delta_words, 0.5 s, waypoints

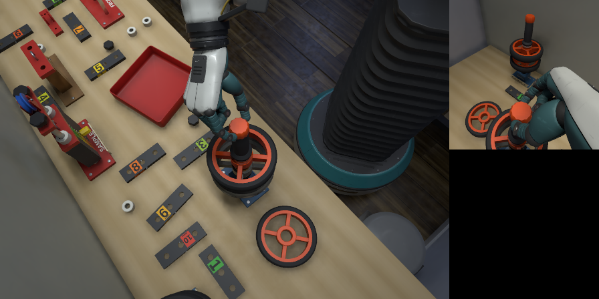R -14 480 230, 44 86 -27, -53 0 -85, 15, tips 15 25 124, 15 68 125, 6 44 68, -10 40 61, -21 40 55. Base. Camera 1626, -7 93 36, 100 8 0

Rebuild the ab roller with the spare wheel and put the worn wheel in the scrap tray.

R up 4 tipaway 0 close 15t502528490i504475490m500500496r500501496l500501497 B500500499
